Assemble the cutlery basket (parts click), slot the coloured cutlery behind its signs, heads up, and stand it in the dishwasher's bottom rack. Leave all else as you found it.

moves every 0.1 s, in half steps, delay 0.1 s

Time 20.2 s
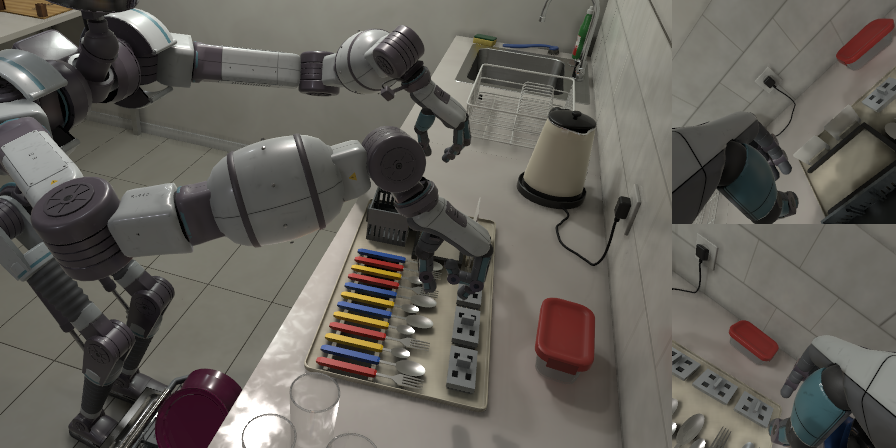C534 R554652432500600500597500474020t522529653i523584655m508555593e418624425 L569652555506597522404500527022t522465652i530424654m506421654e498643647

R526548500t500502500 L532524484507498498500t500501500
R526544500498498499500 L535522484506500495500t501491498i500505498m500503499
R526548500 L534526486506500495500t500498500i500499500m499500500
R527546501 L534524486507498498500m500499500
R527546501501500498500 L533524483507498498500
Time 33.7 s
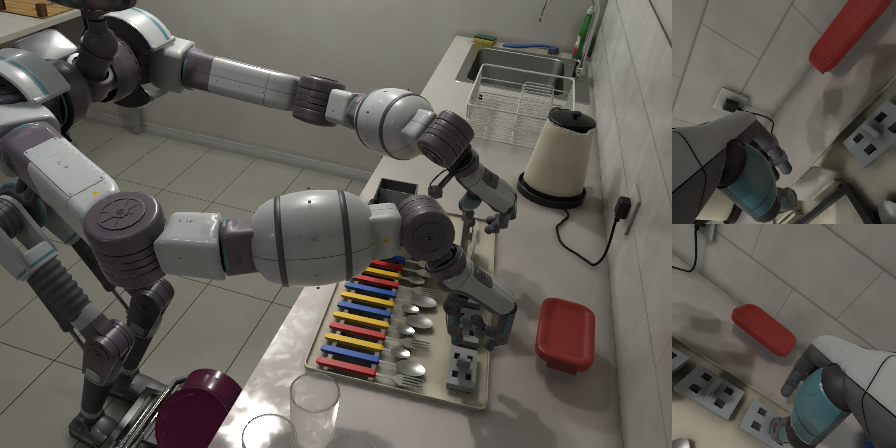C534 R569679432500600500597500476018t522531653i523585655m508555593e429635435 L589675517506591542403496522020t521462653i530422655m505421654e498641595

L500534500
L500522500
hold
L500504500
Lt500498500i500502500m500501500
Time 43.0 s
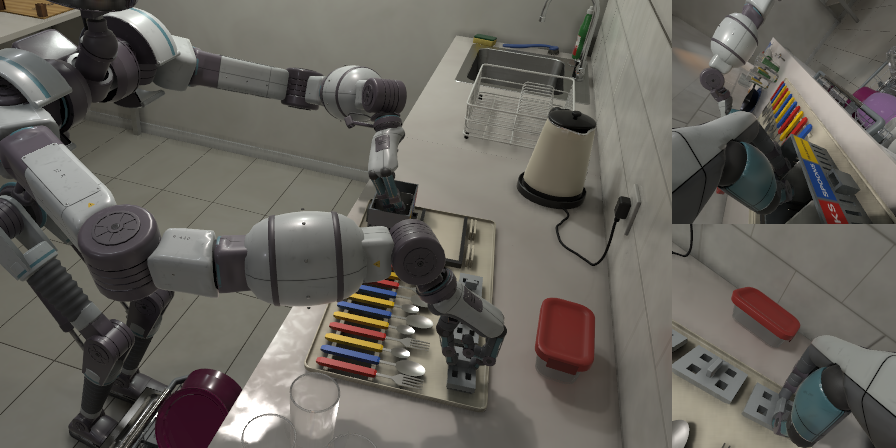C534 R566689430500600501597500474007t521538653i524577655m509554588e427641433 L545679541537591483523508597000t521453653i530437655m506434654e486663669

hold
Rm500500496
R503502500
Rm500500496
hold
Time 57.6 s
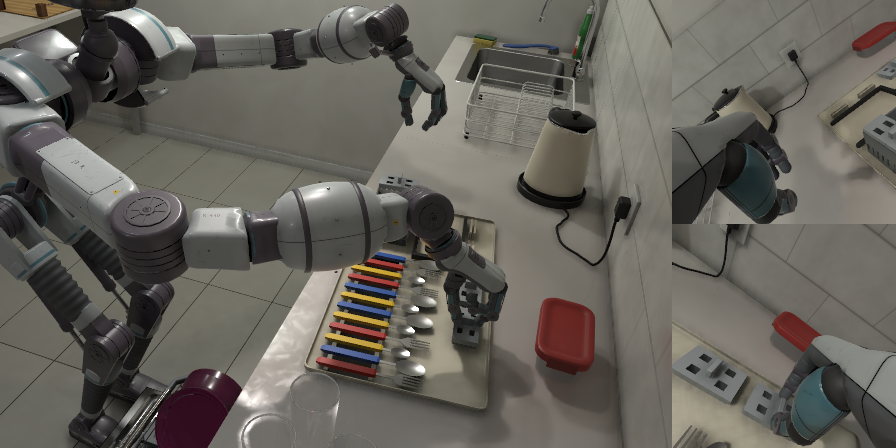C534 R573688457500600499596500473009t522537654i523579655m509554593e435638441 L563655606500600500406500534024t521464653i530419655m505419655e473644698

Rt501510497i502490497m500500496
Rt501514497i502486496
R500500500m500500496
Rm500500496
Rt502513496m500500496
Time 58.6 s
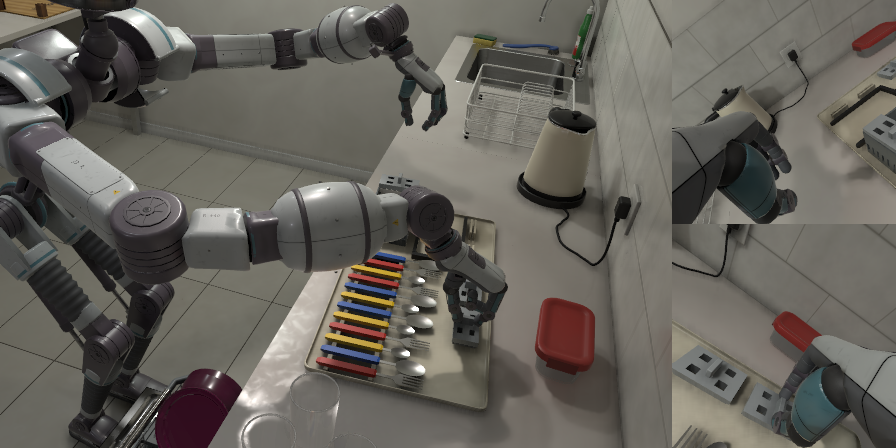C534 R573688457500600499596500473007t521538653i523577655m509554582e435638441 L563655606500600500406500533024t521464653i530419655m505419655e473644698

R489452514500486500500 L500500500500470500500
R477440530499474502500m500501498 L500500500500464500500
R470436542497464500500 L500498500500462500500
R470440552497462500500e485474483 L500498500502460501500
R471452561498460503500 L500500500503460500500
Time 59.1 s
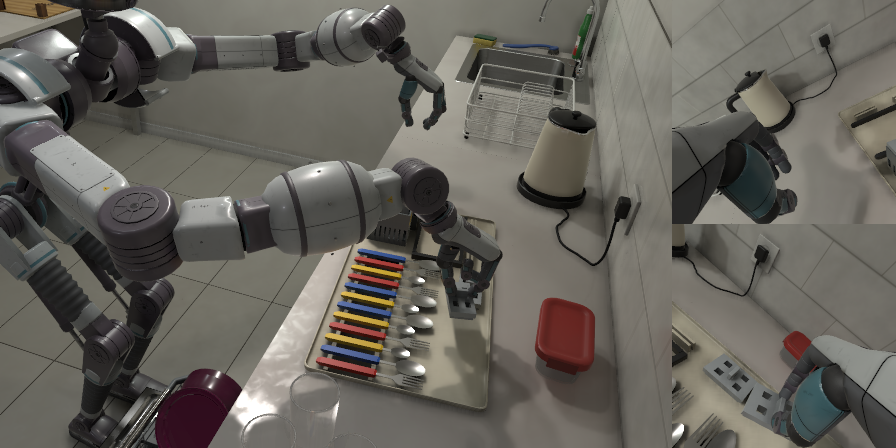C534 R569675464500600497600500494007t521538653i523577655m509555579e433635438 L564655606500600499400500504024t521464653i530419655m505419655e475644695

R472460569498460503500 L501502498503460500500
R476470577498460503500 L501502498502460501500
R477478583498462503500 L501500498500460500500e521492473
R477484589499460502500 L501500498500460500500
R476486593499460502500e515500517 L502500501502460501500
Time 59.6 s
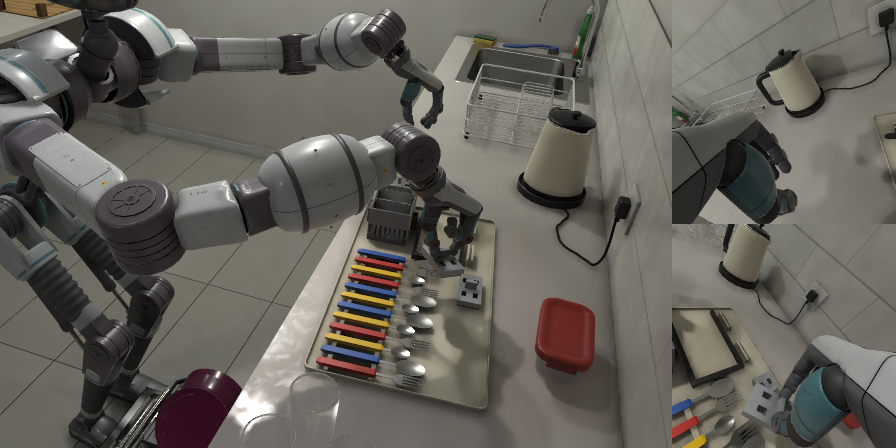C534 R562667483500600494596502529008t521538653i523577655m509555579e433631438 L564655606500600499405500468024t521464653i530419655m505419655e480644688

R478490594498462503500e520496523 L500500500502462501500e523492467
R479490593498462503500e523496525 L500500500503462500500e518470476
R479492590498460503500e522502527 L500500500503460500500e517456478
R477488586499460502500e524500528 L500498497500460500500e515440484
R477490583499462502500 L500500497500460500500e512418484
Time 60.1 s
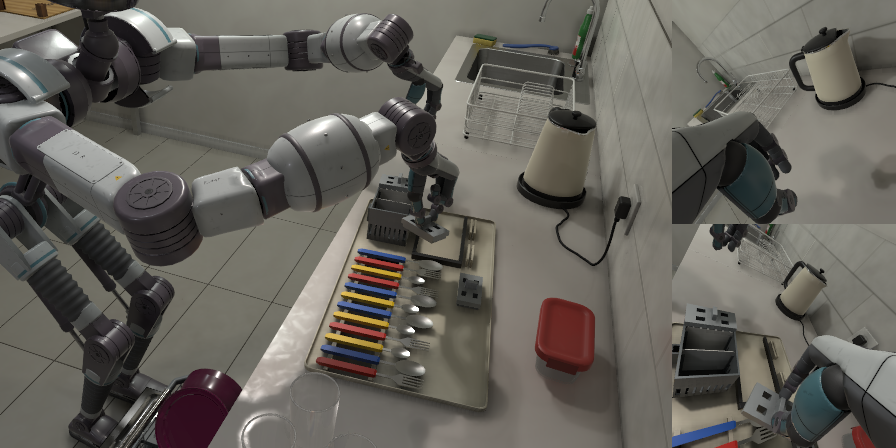C534 R557664507501600491579505561008t521538653i523577655m509555579e438631444 L564655606500600500423500436024t521464653i530419655m505419655e485639682

R476492580499462502500 L500500500502460501500e508402486
R477490583498462503500 L500496500500462500500
R475498585498462503500 L500500503499462502500
R480496588497460500500 L502500501499460502500
R479500587497460500500 L502498501502460501500e500402470
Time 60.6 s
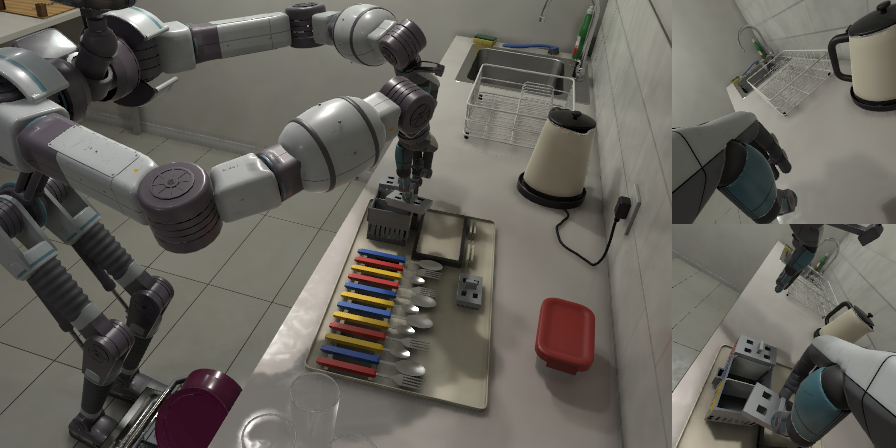C534 R551662529503599490553507584007t521538653i523577655m509555579e445631452 L564656606500600500450500413024t521464653i530419655m505419655e488619677

R479500580498466503500 L500498500502466501500e500420470
R483500565498472503500 L499496502500472500500e501450476
R490498543499482502500 L500498500500482500500e502470481
R496504522
hold
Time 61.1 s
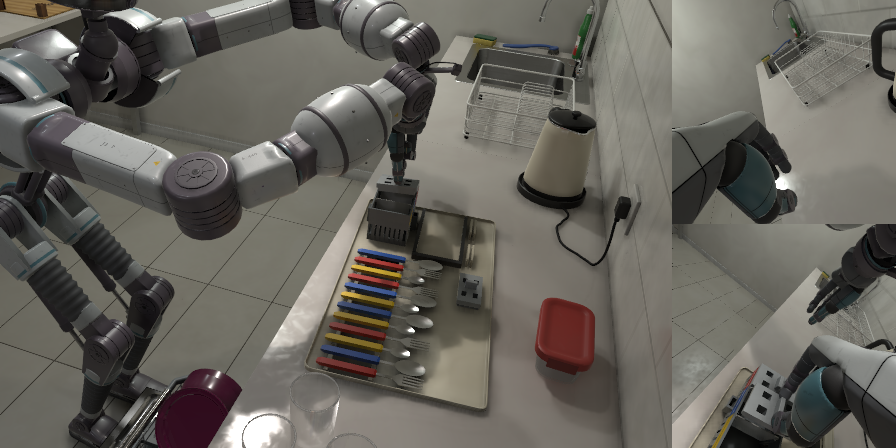C534 R547662546504599489530510595007t522538653i523577655m509555579e451632463 L564655606500600500474500404024t521464653i530419655m505419655e488602671

hold
hold
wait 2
L500502500
hold
hold
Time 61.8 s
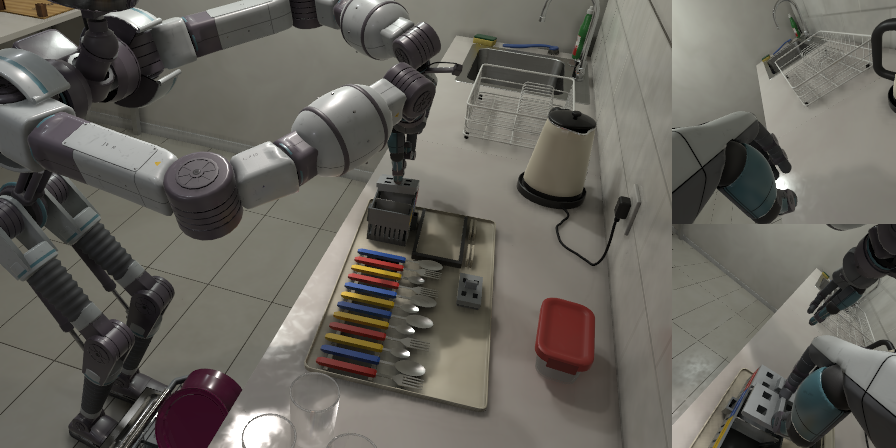C534 R547662546504599489531509595007t522538653i523577655m509555579e452632464 L564655606500600500473500404024t521464653i530419655m505419655e488602670

L498500499
hold
hold
R498508499501498498500
R497516500
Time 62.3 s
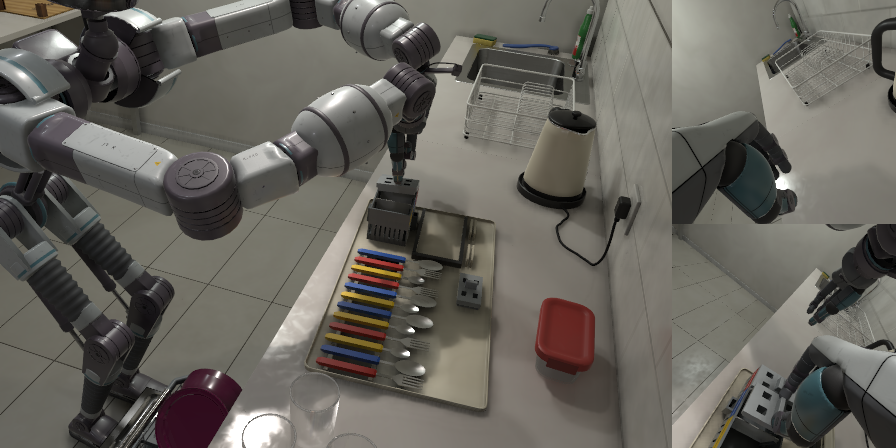C534 R547662546504599489530509595007t522538653i523577655m509555579e452632464 L564655606500600500473500404024t521464653i530419655m505419655e488602670

R499522502
R500520503
R499514504
R498508506
R498502506
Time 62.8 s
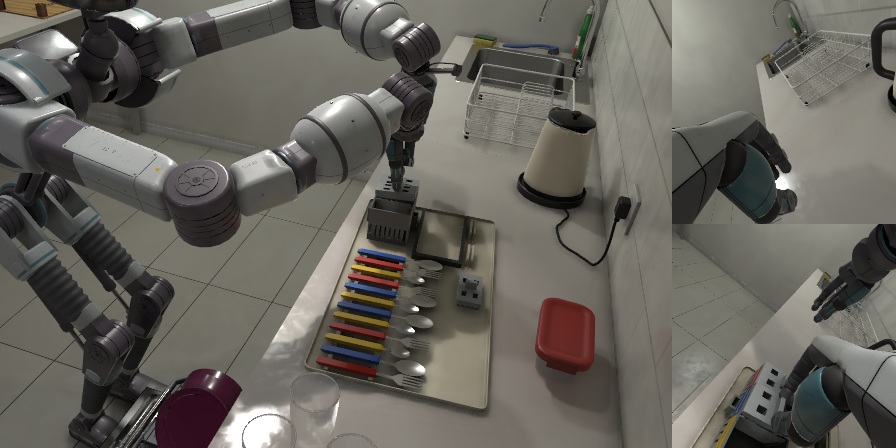C534 R546667547505599489530509595007t522538653i523577655m509555579e451635463 L564655606500600500473500404024t521464653i530419655m505419655e488602670

R498502503503500500500e498496496
R500502500507500500500e496500492
R501504496509500502500e496514495
R502506494510500503500
R502504494512500504500
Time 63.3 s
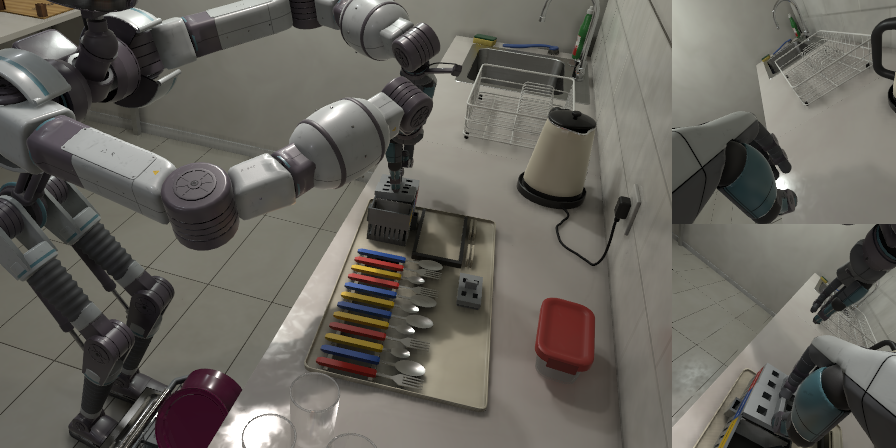C534 R546668547504600494530505595008t521538653i523577655m509555579e451637462 L564655606500600500473500404024t521464653i530419655m505419655e488602670

R502506494509500505500
R504506495506500502500
hold
R501502498
hold
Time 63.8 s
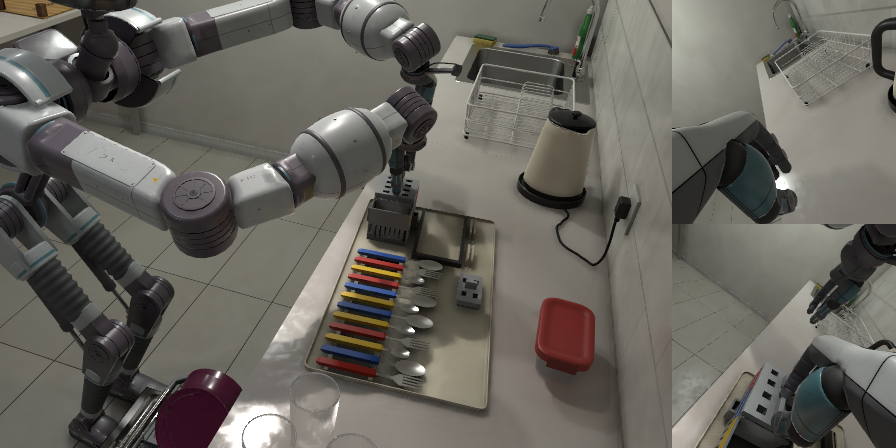C534 R547669546502600500530499596008t521538653i523577655m509555579e450640461 L564655606500600500473500404024t521464653i530419655m505419655e488602670

hold
hold
hold
R500500497
hold
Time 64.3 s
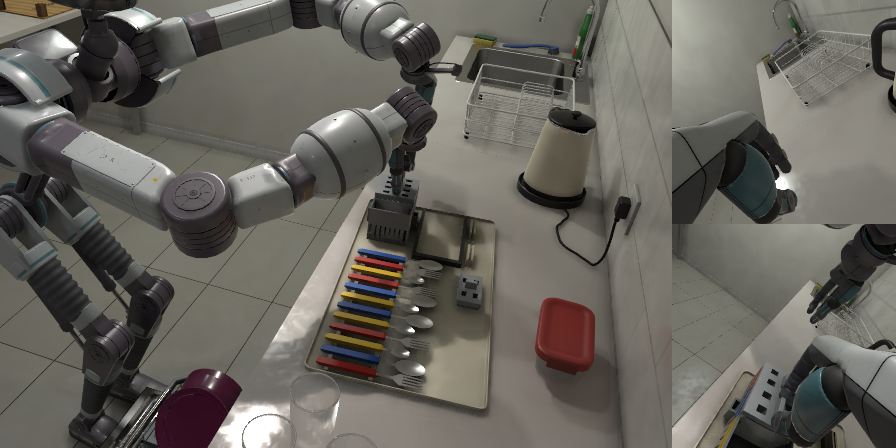C534 R547669546502600500530499596008t522538653i523577655m509555579e450640461 L564655606500600500473500404024t521464653i530419655m505419655e488602670

hold
hold
R500504500
R500510500
R501522498
R501536498
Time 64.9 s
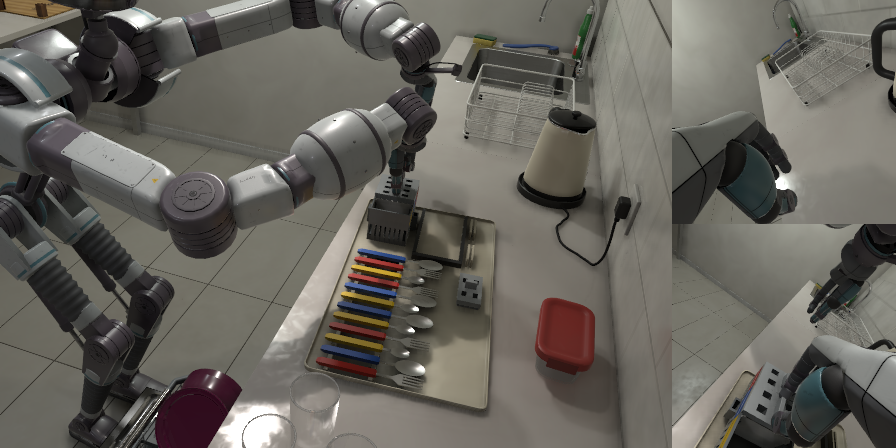C534 R547669546502600500530499596007t522538653i523577655m509555579e450641461 L564655606500600500473500404024t521464653i530419655m505419655e488602670

R503546500
R503554500e495520496
R503550500
R504540498
R504522498
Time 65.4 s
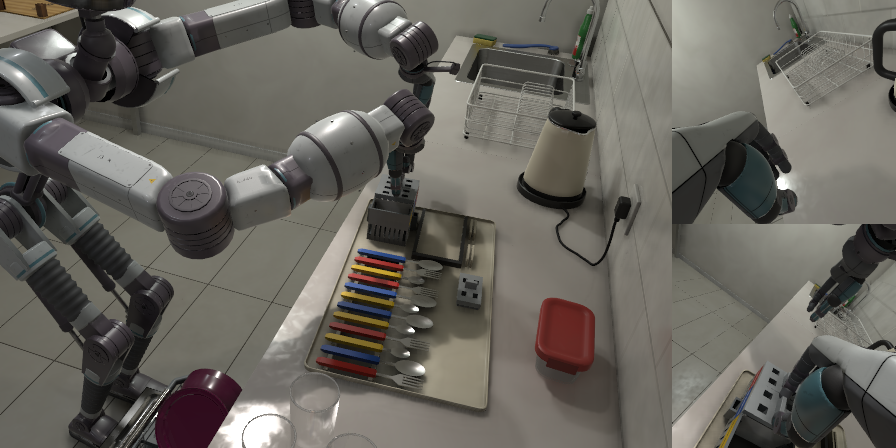C534 R546670546504600501530498595007t521538652i524577654m509555579e450641461 L563655606500600500473500404024t521464653i530419655m505419655e488602670

R501504498
R501494498 L506502499
R501488498
R501488498
hold
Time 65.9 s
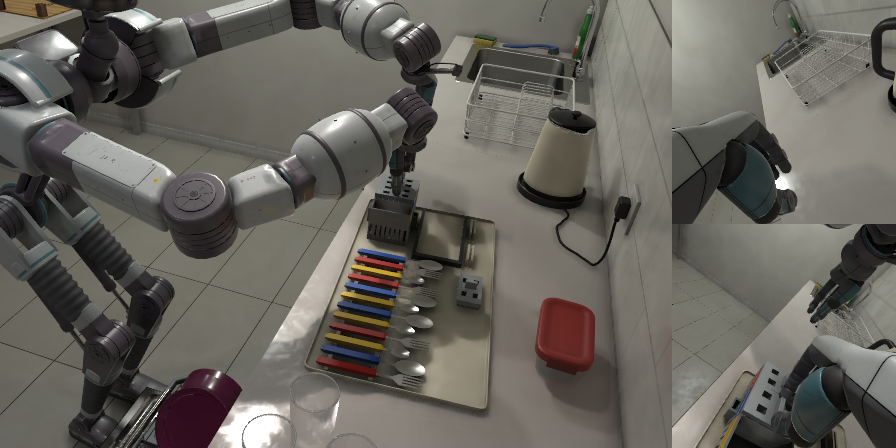C534 R547669546502600500530499596008t522538652i523577655m509555578e450640461 L564656606500600500473500404024t521464653i530419655m505419655e488602670

R499498502
hold
hold
hold
R500510500
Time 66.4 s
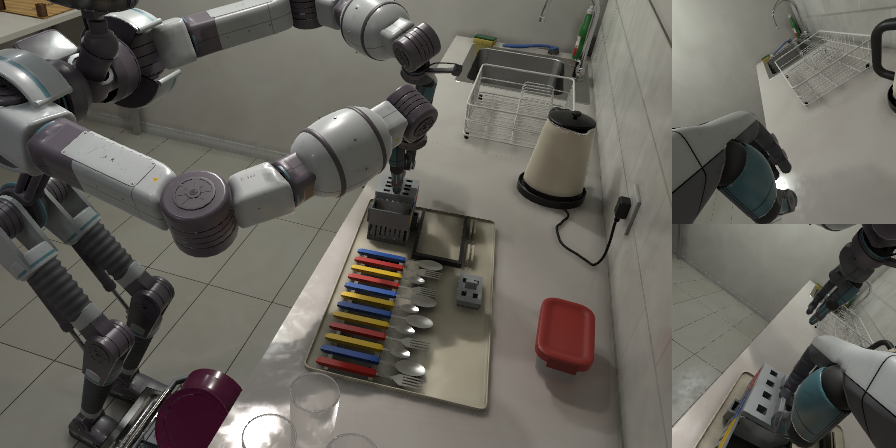C534 R547668546502600500530499596008t522538652i523577655m509555578e450640461 L564655606500600500473500404024t521464653i530419655m505419655e488602670

R500520500
R500534500
R500544500e495516496
R501556498
R501566498
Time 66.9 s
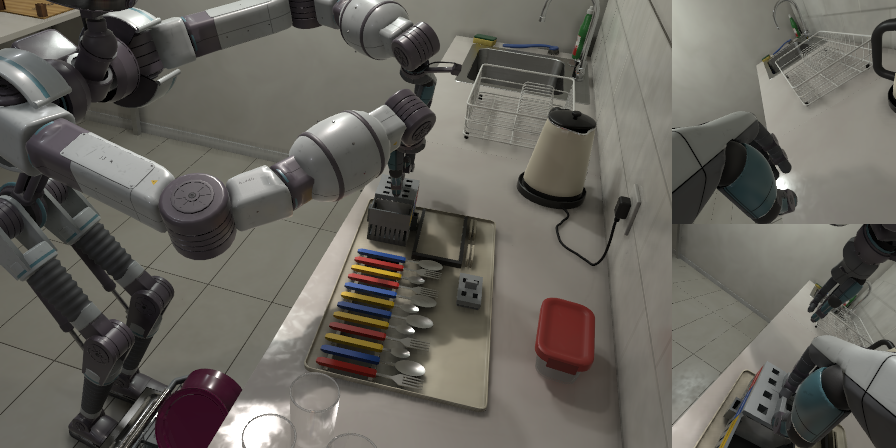C534 R547670546503600501530499595007t521538652i524577654m509555578e450641461 L563655606500600500473500404024t521464653i530419655m505419655e488602670

R503562500
R503552500
R503532500
R503510500
R501496498
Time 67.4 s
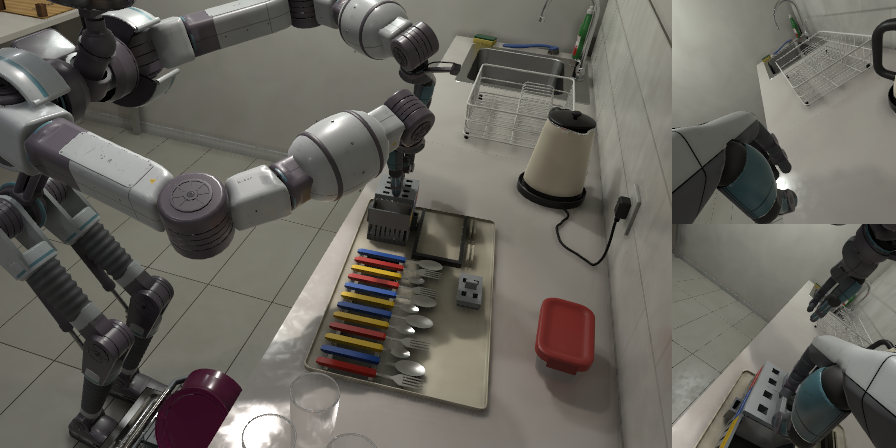C534 R547670546503600500530499595007t521538652i524577654m509555578e450641461 L563655606500600500473500404024t521464653i530419655m505419655e488602670

R501486498
R500486500
hold
hold
hold
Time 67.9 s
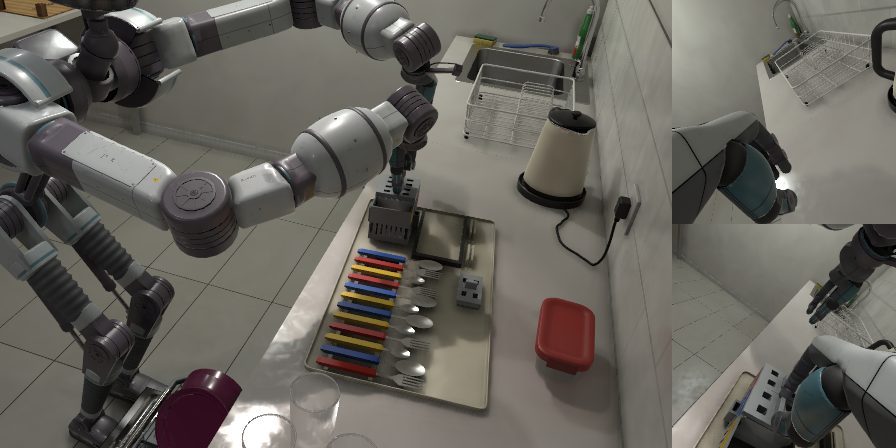C534 R547668546502600500530499596008t522538652i523577655m509555578e450640462 L564655606500600500473500404024t521464653i530419655m505419655e488601670

hold
hold
hold
hold
hold
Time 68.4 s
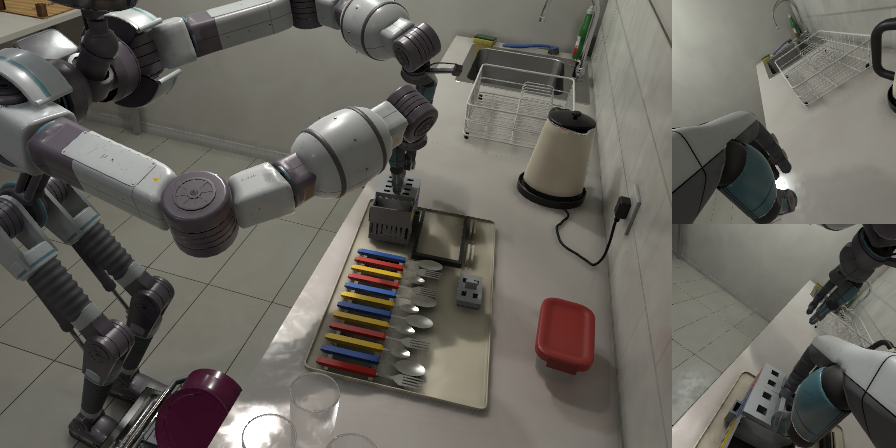C534 R547668546502600500530499596007t522538652i523577655m509555578e450640462 L564655606500600500473500404024t521464653i530419655m505419655e488601670

R500504500t500513497
R500508500t500509498i501490497
R500508500t500503499i500496499
Rt501500500i500501500
Rt501500500
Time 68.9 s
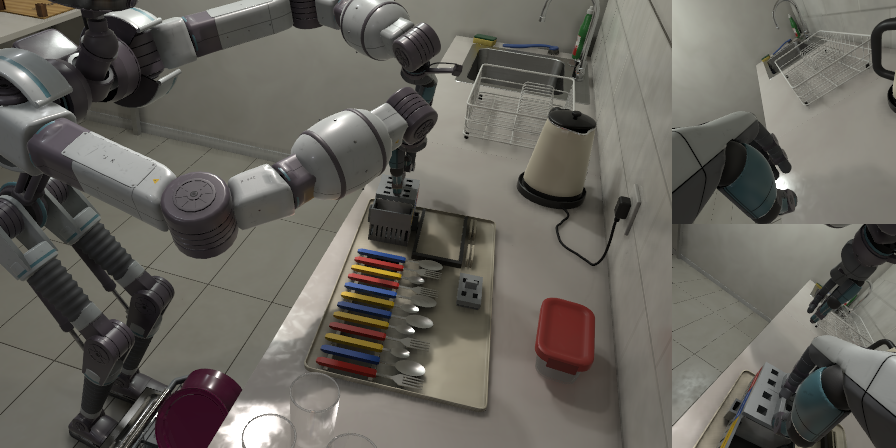C534 R547669546502600500530499596008t521538653i523577655m509555578e450641462 L564655606500600500473500404024t521464653i530419655m505419655e488601670

Rt501500500i500501500
Rt501499500i500501500
R500500500t501498500i500502500
hold
hold
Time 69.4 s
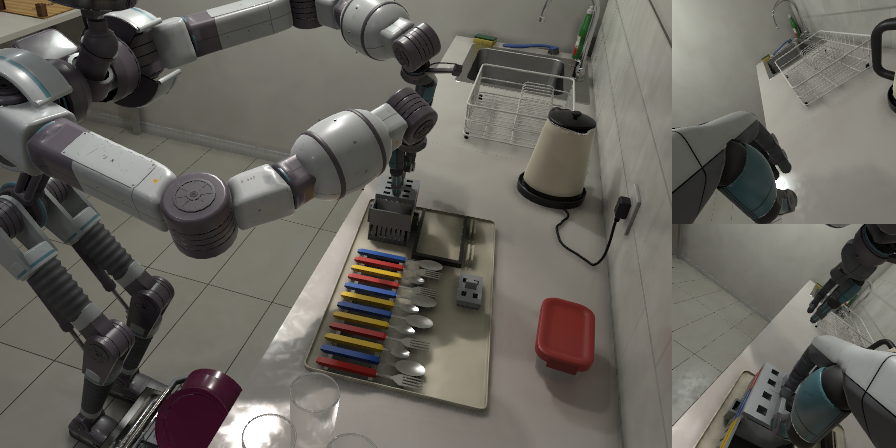C534 R547669546502600500530499596012t522535653i523580655m509555578e450641462 L564655606500600500473500404024t521464653i530419655m505419655e488601670

Ri500502500m500499506
R500498500m500498509
R501482498500502500500m500498509e501484498
R506464492500504500500t499498500i499502500m500500503e501470496
R528464464500514500500t499496501i499503500m500500503
R550480432500528500500m500500503
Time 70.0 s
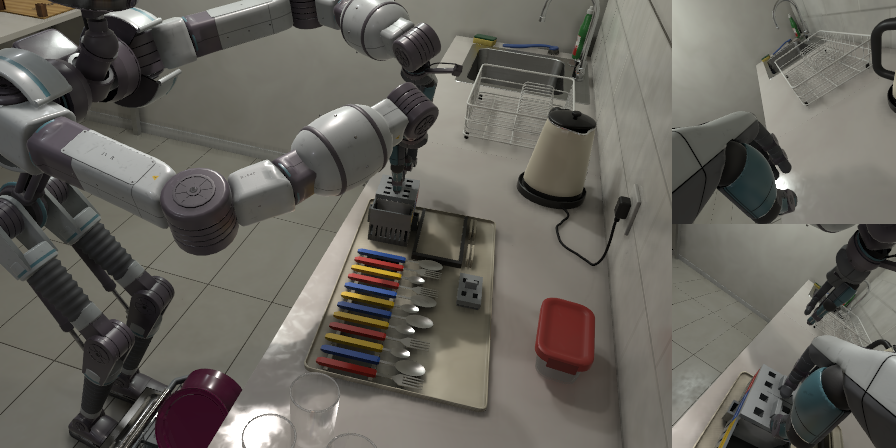C534 R547666545502600500531499595013t522534653i523583655m509553588e450638461 L564655606500600500473500404024t521464653i530419655m505419655e488602670

R560500412500536503500t500498500m500500503
R557512410502540501500m500500503
R547522415500540500500
R539524424498540499500m499501502e482496471
R532524432498540499500
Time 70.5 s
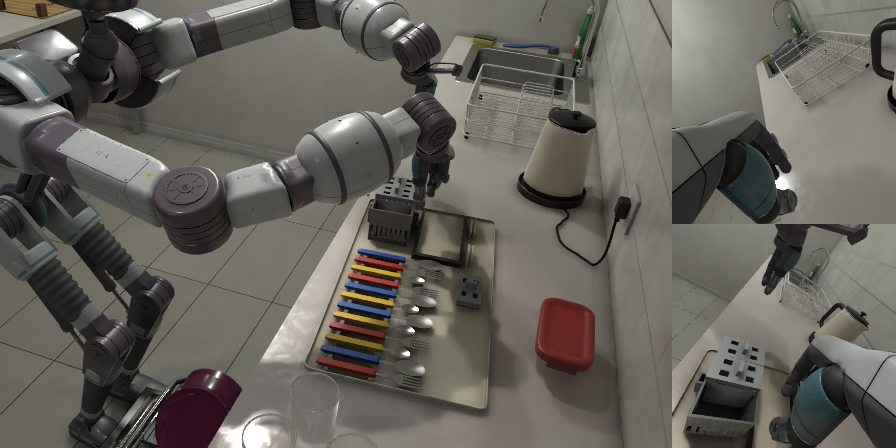C534 R560665525500600500558500581018t521531653i522585655m509553591e448636457 L564655606500600500473500404024t521464653i530419655m505419655e488602670

R530520438500542500500
R528522444500542500500
R527518445498540499500m500500501
R525516451498540499500
R524514455498540499500e491490488
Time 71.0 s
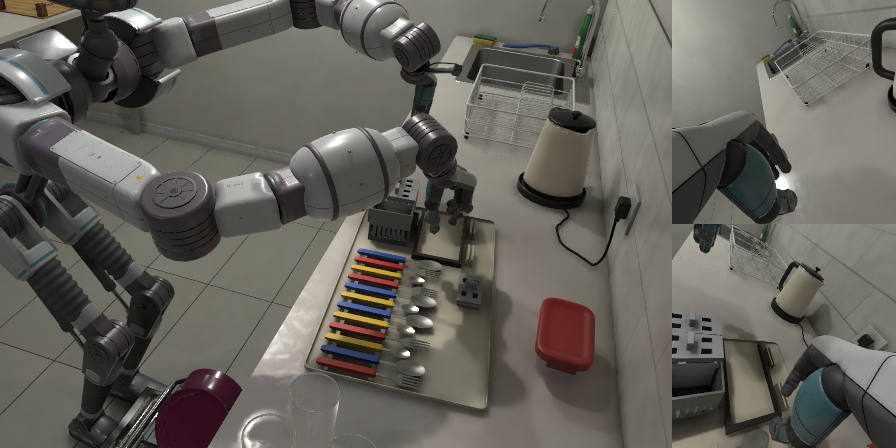C534 R568671508500600500584500555018t521531653i522586655m508554592e444635452 L564655606500600500473500404024t521464653i530419655m505419655e488602670

R523514457500540500500e490488490
R522512459500540500500
R522514459500540500500
R520512460498540499500
R520512460498540499500
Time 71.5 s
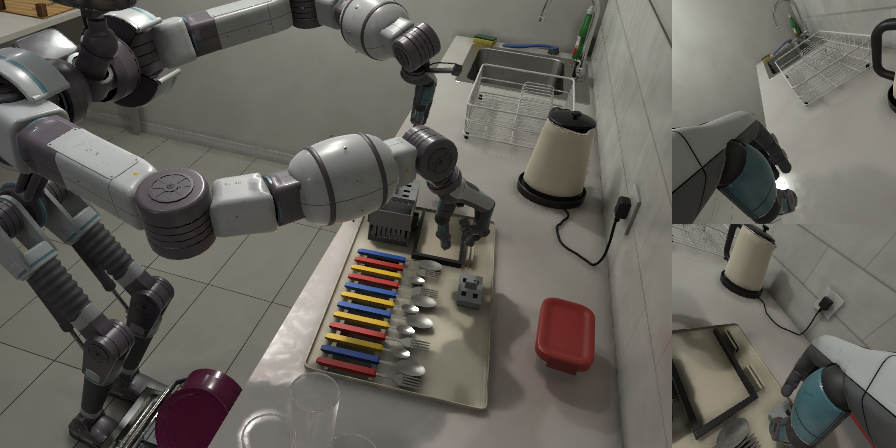C534 R574674497499600500598501521018t521531653i522586655m508554593e443633451 L564655606500600500473500404024t521464653i530419655m505419655e488601670

R519512462498540499500
R519514462498542499500
R518514463500540500500e509492512
R516510469500532500500e509490512
R511506479497522500500
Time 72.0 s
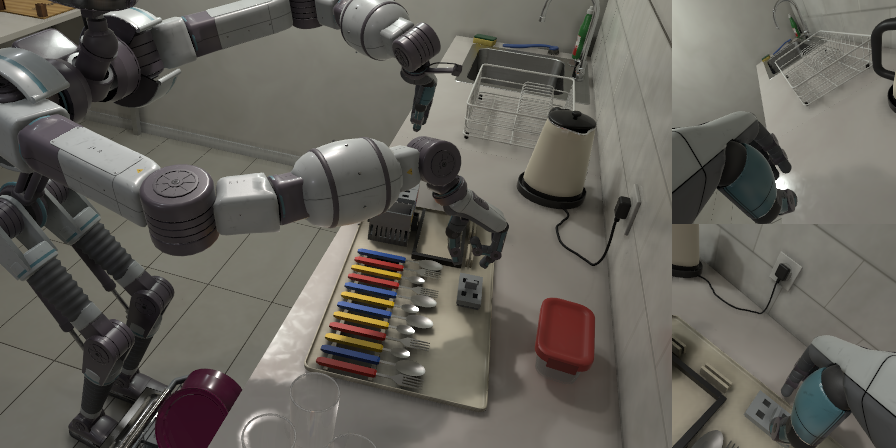C534 R579678487500600500599500484018t521531653i522586655m508554593e445632453 L564655606500600500473500404024t521464653i530419655m505419655e488601670

R506504489497512500500
hold
hold
hold
R500516500
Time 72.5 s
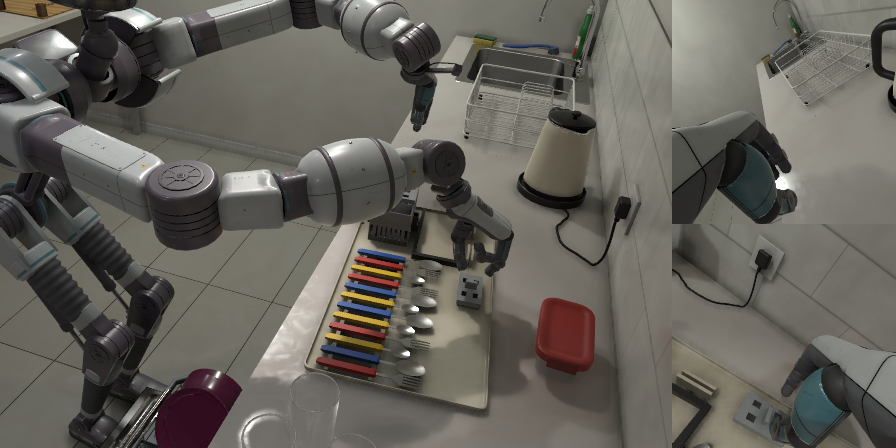C534 R581678483500600500596500474018t521531653i522586655m508554593e446631454 L564655606500600500473500404024t521464653i530419655m505419655e488602670

R500532500501502498500
R500542500
R500542500
R500534500
R500524500
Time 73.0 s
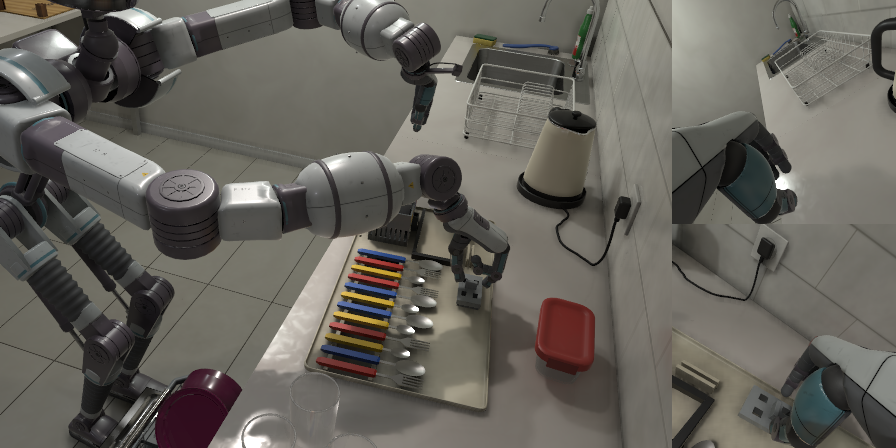C534 R581687483500600500596500473018t521531653i522586655m508554593e446635454 L564655606500600500473500404024t521464653i530419655m505419655e488602670

R500512500
hold
hold
Rt500501500i500497500
Rt500504500i501494500
Ri501494500
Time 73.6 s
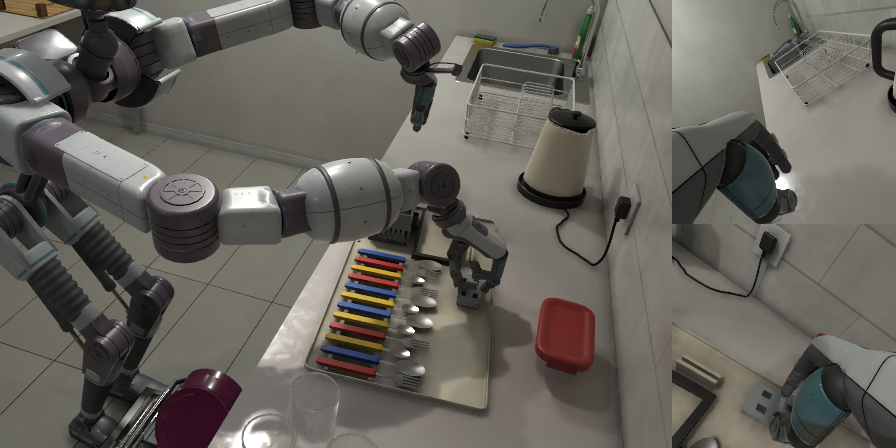C534 R581689483500600500596500473017t521532653i523584655m508554593e445637454 L564655606500600500473500404024t521464653i530419655m505419655e488602670

Rt500504500i501494500
Rt500503500i501494500
Rt500503500i500494500
Rt500501500i500496499
Rt500505499i500493498m500500497
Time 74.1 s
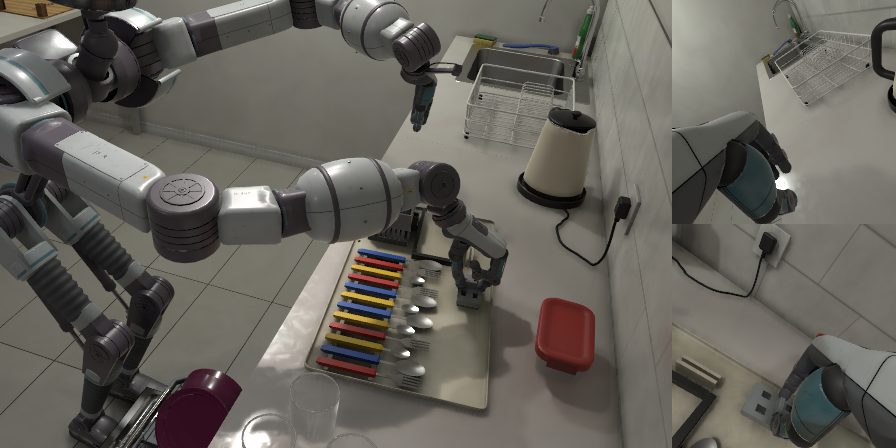C534 R581689483500600500596500473010t521535653i523578656m508554593e445637454 L564655606500600500473500404024t521464653i530419655m505419655e488602670

Ri501494498m500500496
Rt500508498i501492498
Rt500509498i501492498m500500496
Rt501509498i502491498m500500496
Rt501510498i501490497
R500498503t501511498m500500496
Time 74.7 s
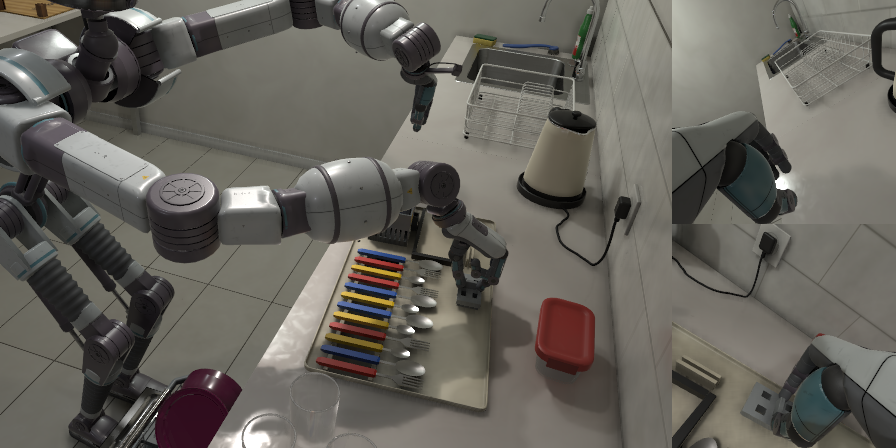C534 R581689483500600500596500473008t521536653i524576655m508554587e445637454 L564655606500600500473500404024t521464653i530419655m505419655e488602670

R498484506500498500500t501512497i501489496e501484498
R494466511499492502500t501513497i502488497m500500497
R483456522497480500500t502514496i502487496m500501497
R472460539497468500500
R469462544499462502500t502515496i502485495m500501497
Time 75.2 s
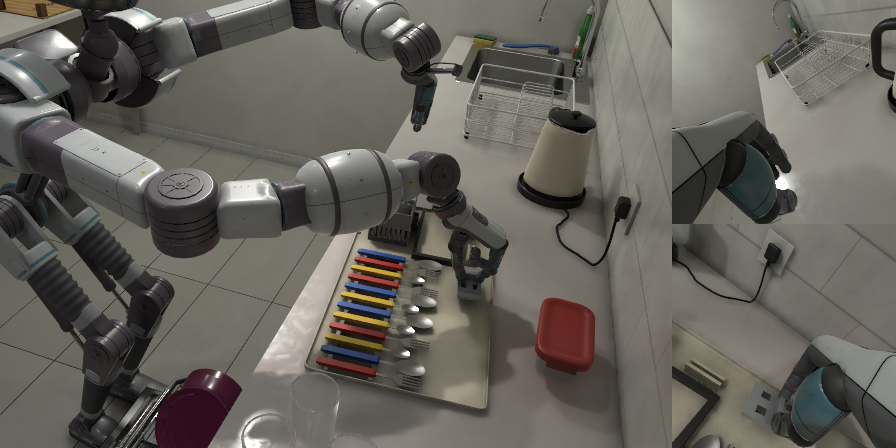C534 R579684486500600499598500479008t521537653i524576655m508555583e445634453 L564655606500600500473500404024t521464653i530419655m505419655e488602670

R469464544499460502500
R469464544498460503500
R469466547498460503500e492486491
R470466545499460502500
R469468544499460502500
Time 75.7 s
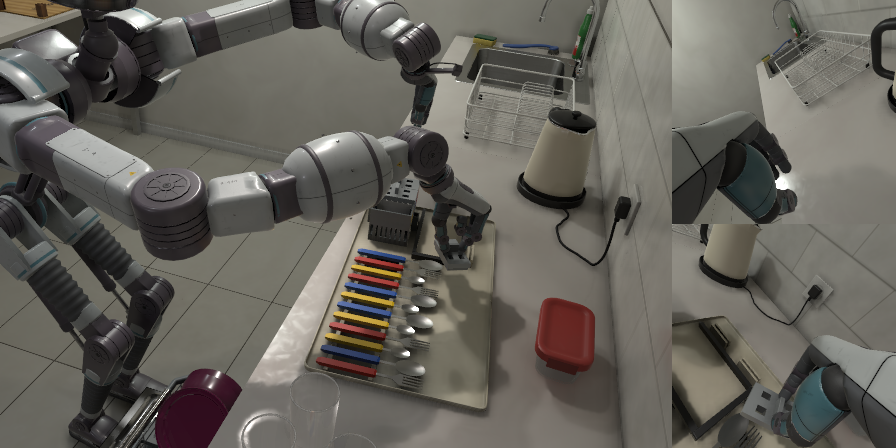C534 R571674498499600496599501514008t521537653i524576655m508556580e442631449 L564655606500600500473500404024t521464653i530419655m505419655e488602670

R467472543498460503500
R467472543498460503500
R467474543498460503500
R464476543498460503500e505492504
R464478543499460502500e505494504
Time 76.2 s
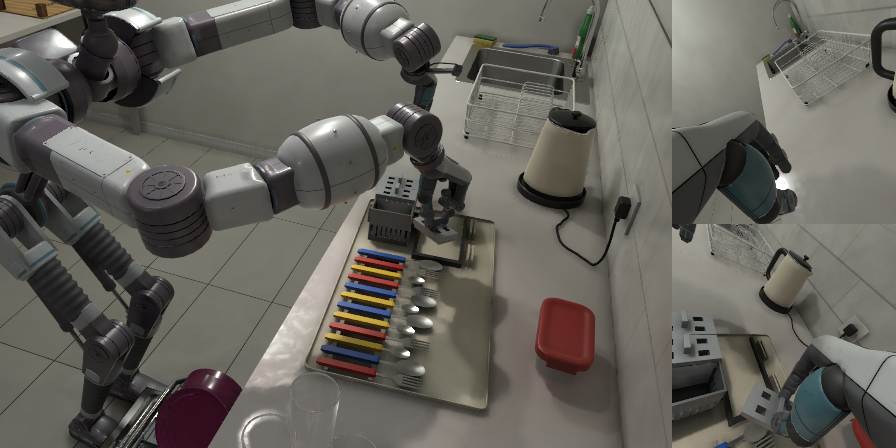C534 R563667509500600493587503549008t521537653i524576655m508556580e441630448 L564655606500600500473500404024t521464653i530419655m505419655e488601670

R465480542499460502500e505498506
R466484544498460503500
R465490546498460503500
R466496547498462503500
R467498546498462503500
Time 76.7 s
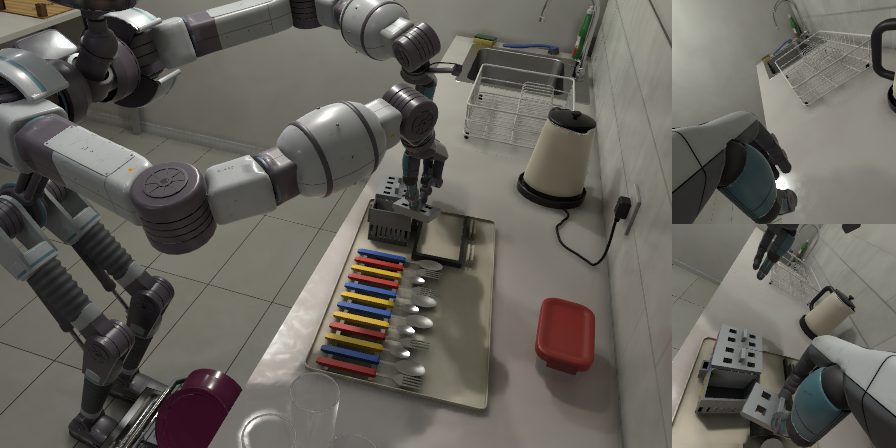C534 R554662521502600491564506576008t521537653i524576655m508556580e443630450 L564655606500600500473500404024t521464653i530419655m505419655e488602670

R467502546498460503500
R469504544498462503500e514502521
R475504539498468503500
R482502529499476502500
R491502515499486502500
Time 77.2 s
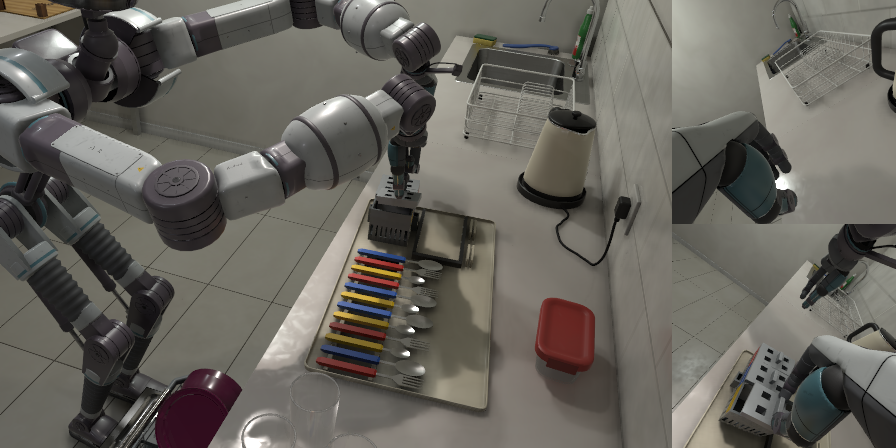C534 R546662532503599489535509593008t521537653i524576655m508556580e446631455 L564655606500600500473500404024t521464653i530419655m505419655e488601670

R496502505
hold
R500500500502502501500
hold
hold
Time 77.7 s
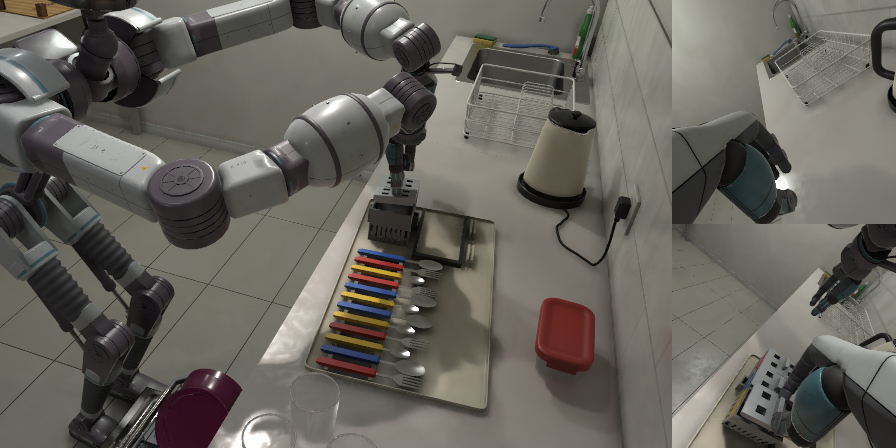C534 R545663534503599489529509595008t521537653i524576655m508556580e447632456 L564655606500600500473500404024t521464653i530419655m505419655e488601670

R497508500498502499500
R496516502498504496500
R496520502
R499518502
R500512503t503515496i502486496m500500499
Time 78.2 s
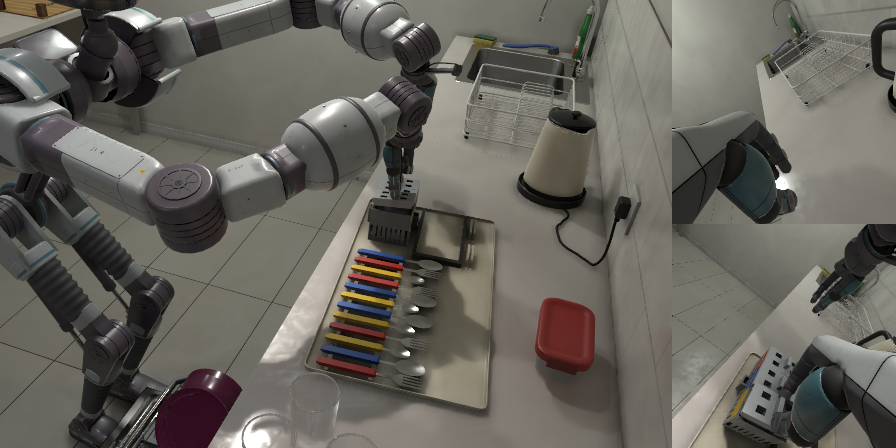C534 R544665534504599488531510594008t521537653i524576655m508556580e446633455 L564655606500600500473500404024t521464653i530419655m505419655e488601670

R499506504
R498502506
R496502505503500502500
R499502502506500502500
R501504496510500503500
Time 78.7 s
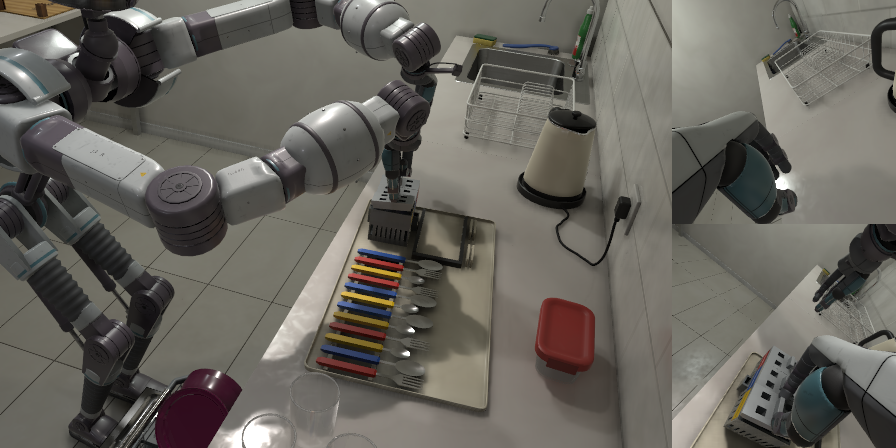C534 R544667535504599489531509594008t521537653i524576655m508556579e446635455 L564655606500600500473500404024t521464653i530419655m505419655e488601670

R503506492510500503500
R503506492510500503500
R504504495508500503500
R502506497506500502500
R501504498
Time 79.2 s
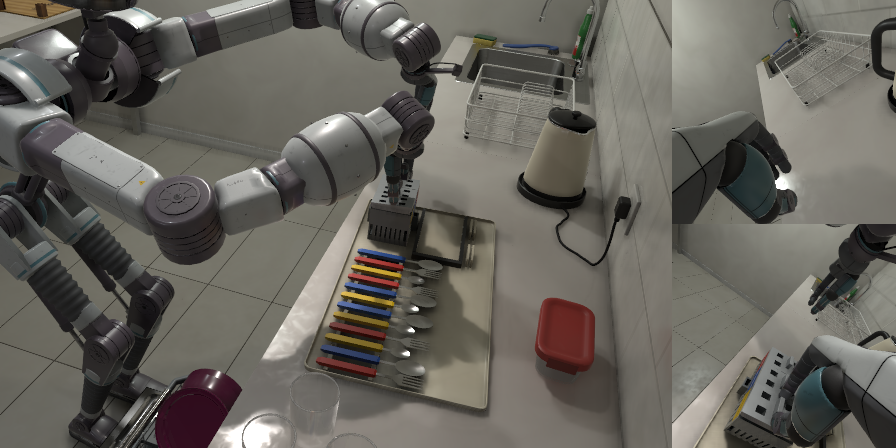C534 R544669534501600497531502595008t522537653i524576655m508556579e445639454 L564655606500600500473500404024t521464653i530419655m505419655e488601670

hold
R501500498
hold
hold
hold
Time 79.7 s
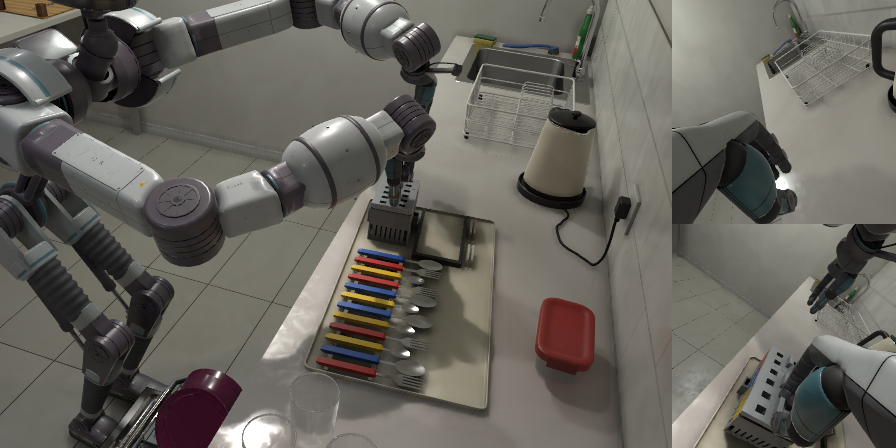C534 R544669534501600499531501595008t522537653i524576655m508556579e445639454 L564655606500600500473500404024t521464653i530419655m505419655e488601670

R500504500500498500500
R502510501500496500500
R502522501e500504500
R500536500
R500548500t501515496i502485495
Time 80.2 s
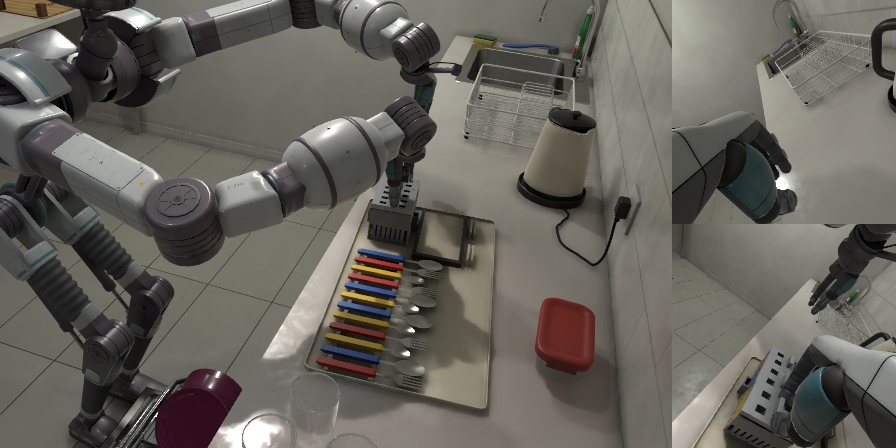C534 R544670534502600499529500596008t522537653i524575655m508556579e446640454 L563655606500600500473500404024t521464653i530419655m505419655e488602670

R503556500
R503552500
R503544500t501513497i502489497
R501526498t501510498i502491498m500500501
R501506498
